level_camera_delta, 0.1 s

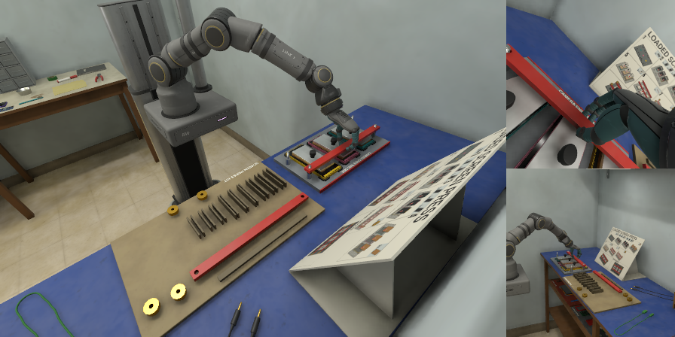R 253 451 618, 6 100 -2, 59 -5 -81, 17, tips 13 22 105, 21 52 106, 5 53 105. Base. Camera 1288, -6 64 76, 100 9 0

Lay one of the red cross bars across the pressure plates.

R501501502500500500485t502514496i499492498m500496498 B500500500
